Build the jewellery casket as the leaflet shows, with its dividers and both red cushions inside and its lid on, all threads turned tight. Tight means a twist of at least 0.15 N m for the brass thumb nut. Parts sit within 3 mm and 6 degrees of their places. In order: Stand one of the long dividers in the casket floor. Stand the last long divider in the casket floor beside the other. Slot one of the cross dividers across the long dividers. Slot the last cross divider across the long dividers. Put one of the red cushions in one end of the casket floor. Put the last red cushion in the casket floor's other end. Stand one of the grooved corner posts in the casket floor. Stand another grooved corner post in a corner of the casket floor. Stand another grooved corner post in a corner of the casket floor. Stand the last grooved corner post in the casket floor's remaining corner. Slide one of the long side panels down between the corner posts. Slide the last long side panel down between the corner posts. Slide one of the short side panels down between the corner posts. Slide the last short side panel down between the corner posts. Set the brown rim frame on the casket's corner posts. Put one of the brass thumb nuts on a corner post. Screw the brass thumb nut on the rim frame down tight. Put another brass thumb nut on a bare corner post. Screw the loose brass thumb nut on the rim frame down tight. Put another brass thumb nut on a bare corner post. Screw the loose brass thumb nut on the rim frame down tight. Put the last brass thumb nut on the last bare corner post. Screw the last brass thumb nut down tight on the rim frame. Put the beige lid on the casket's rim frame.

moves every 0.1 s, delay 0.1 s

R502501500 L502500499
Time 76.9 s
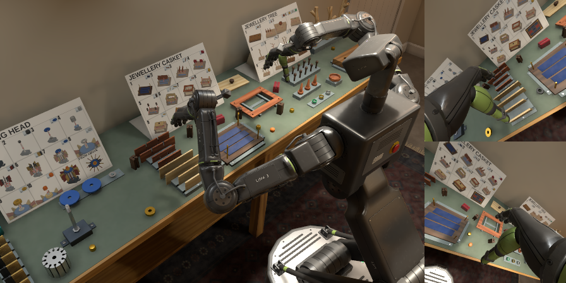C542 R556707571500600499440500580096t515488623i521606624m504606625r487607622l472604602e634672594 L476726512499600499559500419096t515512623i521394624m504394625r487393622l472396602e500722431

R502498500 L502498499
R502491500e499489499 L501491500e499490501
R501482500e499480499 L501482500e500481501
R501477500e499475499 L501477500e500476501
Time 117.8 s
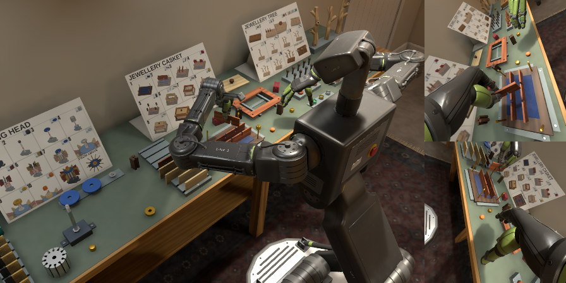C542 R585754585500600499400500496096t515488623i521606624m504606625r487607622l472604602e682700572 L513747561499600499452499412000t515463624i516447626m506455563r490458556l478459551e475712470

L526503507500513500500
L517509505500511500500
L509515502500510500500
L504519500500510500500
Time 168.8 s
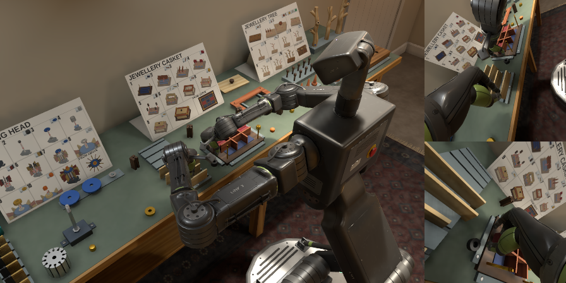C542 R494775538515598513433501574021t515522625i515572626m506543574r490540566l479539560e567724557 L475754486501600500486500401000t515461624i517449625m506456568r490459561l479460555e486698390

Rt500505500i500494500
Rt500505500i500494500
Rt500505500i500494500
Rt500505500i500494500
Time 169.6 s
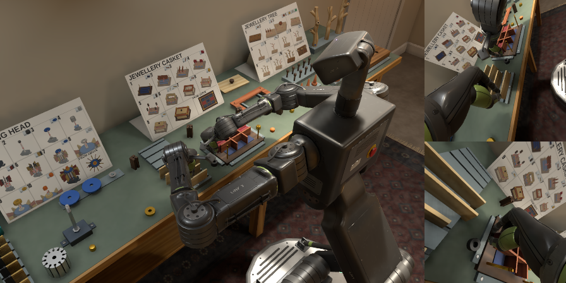C542 R494775538515598513433501574000t515535625i516555626m506543574r490540566l479539560e567724557 L475754486501600500486500401000t515461623i517449625m506456568r490459561l479460555e486698390

Rt500505500
Rt500505500i500496499 Lt500496499
R504501502t500505500
R508501505t500504499i500497499
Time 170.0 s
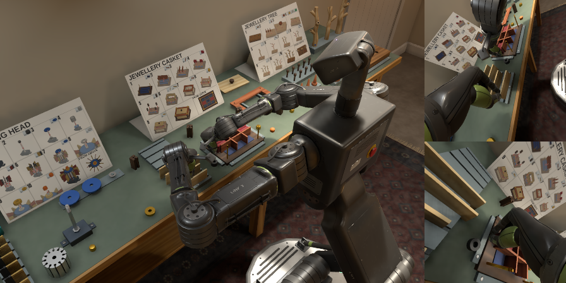C542 R494776538515598513433500574000t515539625i517551626m506543574r490540566l479539560e568724558 L475754486501600500486500401000t515461624i517449625m506456568r490459561l479460555e486698390

R510501507t500505498i501495498m500500498r500500498l500500498
R509500507m500500497r500500497
R508500506m500500497r500500497l501500497
R506501504m500500497r500500497
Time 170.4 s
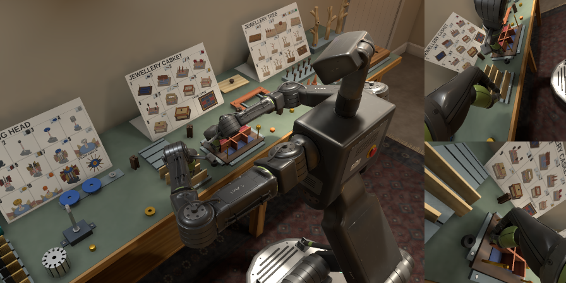C542 R498776541515598513433500574000t515540624i517551625m506543571r490540563l479539557e570725561 L475754486501600500486500401000t515461624i517449625m506456568r490459561l479460555e486698390

R505501503m500500497r500501498l501501498
Rr500501498
R501500500
R499500498l500500499
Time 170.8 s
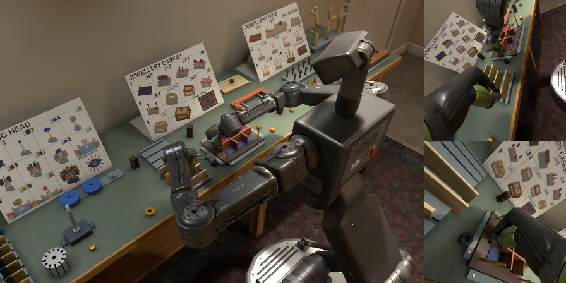C542 R498776542515598513433501574000t515540624i517551625m506543569r490541561l479540555e571725562 L475754486501600500486500401000t515461624i517449625m506456568r490459561l479460555e486698390

R497500496500500501500i501496499
R496500495
R496501496
hold
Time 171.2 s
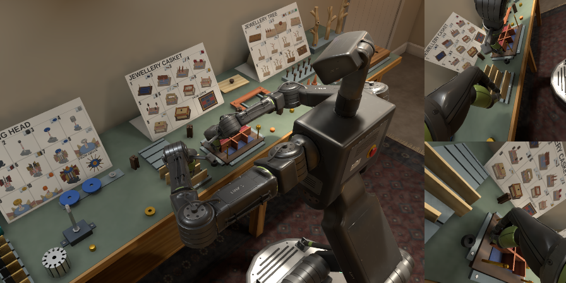C542 R496776540515598513433500575000t515540624i517551626m506543568r490541561l479540555e570725560 L475754486501600500486500401000t515461624i517449625m506456568r490459561l479460555e486698390

Rt500503498
R501500500
hold
hold
hold
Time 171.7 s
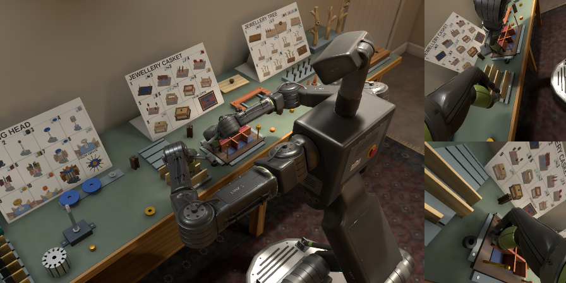C542 R496776540515598513433500574000t515539624i517551625m506543568r490541561l479540555e570725560 L475754486501600500486500401000t515461624i517449625m506456568r490459561l479460555e486698390

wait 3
R501490500t500502500i500499500
R501478500t500492501i499510502m500500502r500500502l500500502 L503500501
R501466500499495501500t500479501i498522502m500500505r500499504l500499504e498473511 L508500506
R501459500497490501500t500476500i498528500m500500505r500499505l500499504e501463517 L513500512
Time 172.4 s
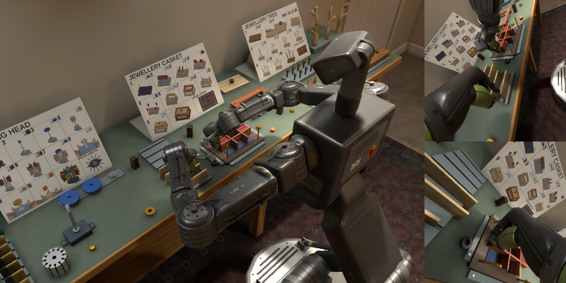C542 R496764540513598513430500571012t515526625i516562628m506543572r490540564l479539558e569719562 L477754487501600500486500401000t515461624i517449625m506456568r490459561l479460555e486698391

R497457507496486501500r500499503e507468519 L514500514
R491462514496484502500i499512497e510477517 L512500512499500501500
R481478526496482503500m500500501e511485515 L508500507
R473492536496482502500
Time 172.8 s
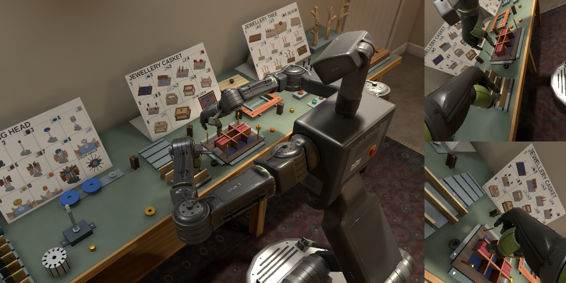C542 R491752546509599510416502554032t515514624i515580626m506543574r490540566l478539559e573709570 L480753492500600499486499401000t515461624i517449625m506456568r490459561l479460555e483699394

R469499541495482502500i500500499
R468501541495482503500i500499500
R468502541496482504500t500501500
R470504539496483504500 L502501500
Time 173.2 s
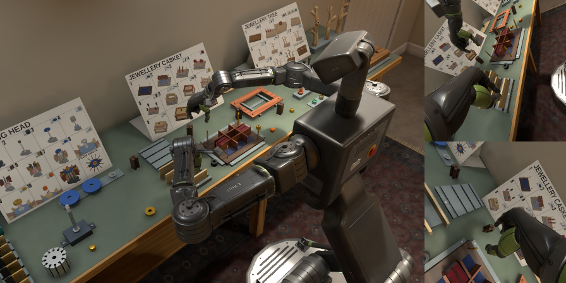C542 R476751563504600505405503530033t515514624i515579626m506543574r490540566l478539559e573709570 L480753492500600499486499401000t515461624i517449625m506456568r490459561l479460555e483699394

R480516528497484503500e488500488
R490528515497486503500e492501492
R496528507498491503500e496503495
R500521502499495502500
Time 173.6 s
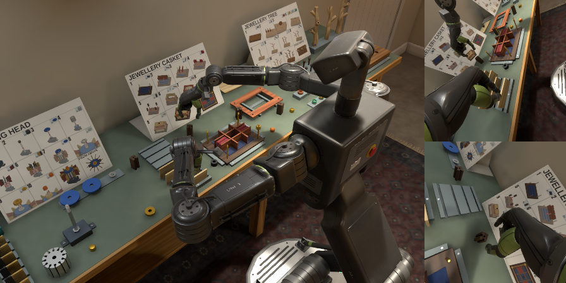C542 R470760571501600500401501510032t515514624i515579626m506543574r490540566l478539559e570710566 L480754492500600499486499401000t515461624i517449625m506456568r490459561l479460555e483699394

R502512500
hold
R502501500500500500500
hold
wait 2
